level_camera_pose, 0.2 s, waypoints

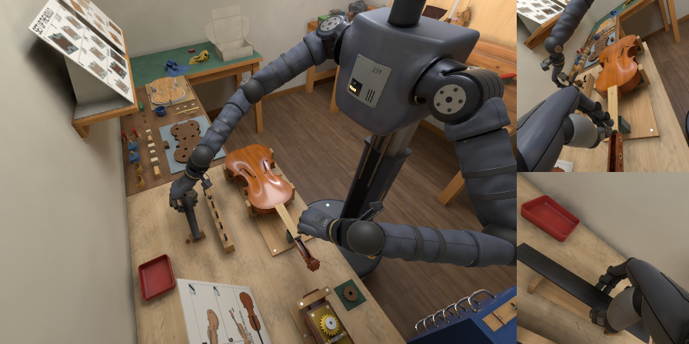R -306 726 516, -1 100 -1, -91 -2 -41, 29, tips 15 23 124, 24 67 125, 6 68 125, -10 40 60, -21 40 54. L 119 644 362, -8 98 19, 69 20 -70, 0, tips 15 -41 124, 24 -50 125, 7 -50 125, -10 -41 61, -21 -40 55. Base. Camera 1610, -4 73 68, 100 6 0
R423681379499600499409498459029t500500500i500500500m500500500r500500500l500500500 L530661341492598519569520430000t500500500i500500500m500500500r500500500l500500500 B500500500

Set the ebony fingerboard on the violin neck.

R423680379499600499409498459015t501512498i499494499m500494498r500501498l500501498 Lt500496499i499502499m500502499l500501500
